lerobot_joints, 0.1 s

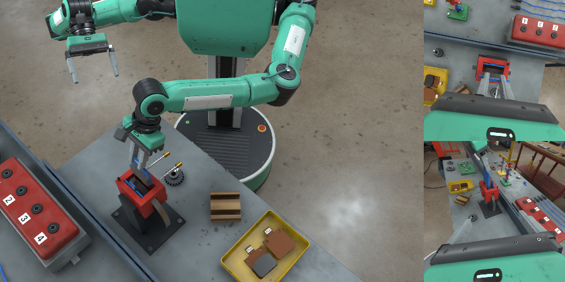R joints -4 68 41 142 -95 75 3, 441 -357 376, 77 36 -53, 53 -82 22, 110. L joints 95 -7 -71 56 -105 87 24, 703 -179 343, 29 -24 -93, -61 -79 1, 24. Torso joints 625. Base. Camera 1219 79 1228, -56 -7 -83, -11 99 0
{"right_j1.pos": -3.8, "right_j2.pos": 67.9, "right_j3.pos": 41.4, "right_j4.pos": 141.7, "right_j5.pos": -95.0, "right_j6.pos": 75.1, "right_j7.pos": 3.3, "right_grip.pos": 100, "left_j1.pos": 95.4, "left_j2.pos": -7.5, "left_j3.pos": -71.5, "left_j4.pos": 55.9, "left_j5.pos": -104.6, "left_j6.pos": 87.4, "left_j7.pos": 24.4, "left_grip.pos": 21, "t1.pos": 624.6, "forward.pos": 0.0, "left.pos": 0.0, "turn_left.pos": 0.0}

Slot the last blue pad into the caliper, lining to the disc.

{"right_j1.pos": -3.8, "right_j2.pos": 68.0, "right_j3.pos": 41.4, "right_j4.pos": 141.8, "right_j5.pos": -95.0, "right_j6.pos": 75.1, "right_j7.pos": 3.3, "right_grip.pos": 100, "left_j1.pos": 95.3, "left_j2.pos": -7.3, "left_j3.pos": -71.5, "left_j4.pos": 56.3, "left_j5.pos": -104.7, "left_j6.pos": 87.4, "left_j7.pos": 24.6, "left_grip.pos": 0, "t1.pos": 624.7, "forward.pos": -0.1, "left.pos": 0.1, "turn_left.pos": 0.0}
